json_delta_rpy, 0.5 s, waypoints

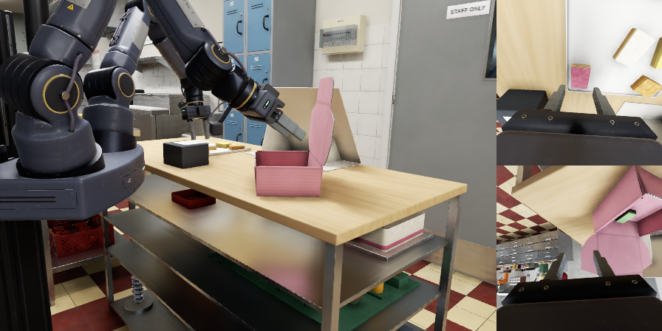R 536 -129 1011, 77 27 -58, -33 94 -1, 53. L 291 560 912, 15 -19 -97, 79 62 0, 53. Base. Camera 401 -917 1103, 5 98 -20, 100 -5 1

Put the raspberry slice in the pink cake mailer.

{"right": {"position": {"x": 0.4, "y": -0.3, "z": -0.2}, "rotation": {"roll": 0.1, "pitch": 0.0, "yaw": 0.0}}, "left": {"position": {"x": -0.4, "y": 1.9, "z": -46.3}, "rotation": {"roll": 0.0, "pitch": 0.2, "yaw": 0.1}}}
